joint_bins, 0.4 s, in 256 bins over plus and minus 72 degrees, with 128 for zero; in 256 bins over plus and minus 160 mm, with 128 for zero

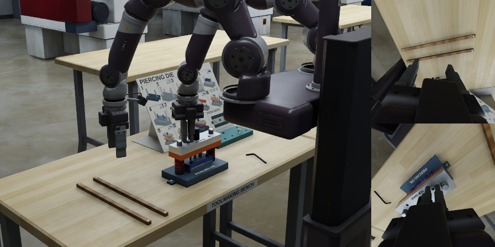R joints -41 44 29 84 0 22 -108, 368 83 145, 1 0 -100, 50 87 1, 12. L joints 27 22 51 82 0 24 40, 389 359 184, 1 0 -100, 93 -37 1, 70. Torso joints 918. Base. Camera -702 1198 736, 66 -68 -33, -72 -69 0

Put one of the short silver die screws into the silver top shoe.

128 126 130 129 128 127 219 0 128 128 128 128 128 128 128 190 128 128 128 128
